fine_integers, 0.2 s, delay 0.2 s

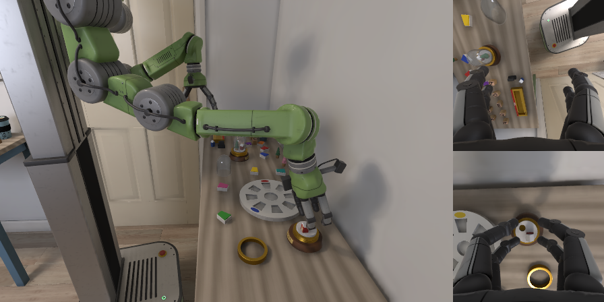R 556 -471 936, 32 -6 -95, -21 -98 -1, 31, tips 18 -24 146, 18 23 147, -18 23 147, -18 -24 147. L 368 122 1062, 5 -13 -99, -93 37 -9, 126, tips 18 74 147, 18 -74 147, -18 -74 147, -18 74 147. Base. Camera 222 -845 1321, 25 87 -43, 96 -27 2
55634,-47138,93618,30550,-3186,5133,3089,1842,-2352,14643,1842,2337,14677,-1842,2341,14662,-1842,-2365,14667,36836,12168,106227,17402,-25723,2088,12610,1842,7400,14657,1842,-7408,14653,-1842,-7408,14653,-1842,7408,14653,0,0,0

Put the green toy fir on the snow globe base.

54998,-40346,96897,29801,-10472,5223,3184,1842,-2383,14619,1842,2407,14673,-1842,2382,14651,-1842,-2411,14657,36805,12182,106236,17402,-25725,2113,12610,1842,7400,14657,1842,-7408,14653,-1842,-7408,14653,-1842,7408,14653,7,7,1
